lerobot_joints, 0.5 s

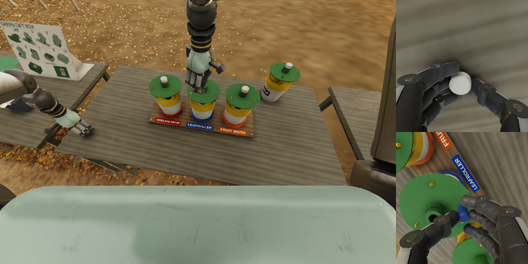R joints 129 5 -121 90 -64 39 34, 533 -7 264, -1 0 -100, -76 65 0, 11, tips 0 -12 144, 23 8 145, 0 16 147, -23 8 145. L joints 99 70 -124 72 -67 10 -27, 478 603 22, -1 0 -100, 50 86 0, 24, tips 0 19 144, 23 -13 145, 0 -22 148, -23 -12 145. Torso joints 697. Base. Head 0 60. Camera 121 3 626, 50 0 -87, 0 -100 0
{"right_j1.pos": 128.9, "right_j2.pos": 5.4, "right_j3.pos": -120.5, "right_j4.pos": 90.3, "right_j5.pos": -63.6, "right_j6.pos": 38.7, "right_j7.pos": 33.5, "right_grip.pos": 9, "right_thumb_x.pos": 0.0, "right_thumb_y.pos": -12.4, "right_thumb_z.pos": 144.1, "right_index_x.pos": 23.0, "right_index_y.pos": 7.7, "right_index_z.pos": 144.7, "right_middle_x.pos": 0.0, "right_middle_y.pos": 16.2, "right_middle_z.pos": 146.7, "right_ring_x.pos": -23.0, "right_ring_y.pos": 7.7, "right_ring_z.pos": 144.6, "left_j1.pos": 99.1, "left_j2.pos": 69.8, "left_j3.pos": -123.7, "left_j4.pos": 72.2, "left_j5.pos": -66.9, "left_j6.pos": 10.5, "left_j7.pos": -26.6, "left_grip.pos": 19, "left_thumb_x.pos": 0.0, "left_thumb_y.pos": 19.5, "left_thumb_z.pos": 144.1, "left_index_x.pos": 23.0, "left_index_y.pos": -12.8, "left_index_z.pos": 144.9, "left_middle_x.pos": 0.0, "left_middle_y.pos": -22.1, "left_middle_z.pos": 147.8, "left_ring_x.pos": -23.0, "left_ring_y.pos": -12.3, "left_ring_z.pos": 145.1, "t1.pos": 696.6, "forward.pos": 0.0, "left.pos": 0.0, "turn_left.pos": 0.0, "pan.pos": -0.1, "tilt.pos": 60.1}

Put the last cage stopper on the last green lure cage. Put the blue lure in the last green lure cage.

{"right_j1.pos": 126.7, "right_j2.pos": 1.5, "right_j3.pos": -126.8, "right_j4.pos": 76.9, "right_j5.pos": -64.0, "right_j6.pos": 43.3, "right_j7.pos": 23.5, "right_grip.pos": 0, "right_thumb_x.pos": 0.0, "right_thumb_y.pos": -7.4, "right_thumb_z.pos": 142.3, "right_index_x.pos": 23.0, "right_index_y.pos": 7.5, "right_index_z.pos": 144.8, "right_middle_x.pos": 0.0, "right_middle_y.pos": 6.2, "right_middle_z.pos": 143.7, "right_ring_x.pos": -23.0, "right_ring_y.pos": 8.3, "right_ring_z.pos": 144.7, "left_j1.pos": 99.1, "left_j2.pos": 69.9, "left_j3.pos": -123.7, "left_j4.pos": 72.3, "left_j5.pos": -66.9, "left_j6.pos": 10.4, "left_j7.pos": -26.6, "left_grip.pos": 7, "left_thumb_x.pos": 0.0, "left_thumb_y.pos": 11.6, "left_thumb_z.pos": 141.3, "left_index_x.pos": 23.0, "left_index_y.pos": -13.0, "left_index_z.pos": 145.4, "left_middle_x.pos": 0.0, "left_middle_y.pos": -11.3, "left_middle_z.pos": 144.4, "left_ring_x.pos": -23.0, "left_ring_y.pos": -13.0, "left_ring_z.pos": 145.4, "t1.pos": 696.5, "forward.pos": 0.0, "left.pos": 0.1, "turn_left.pos": 0.0, "pan.pos": -0.1, "tilt.pos": 60.1}
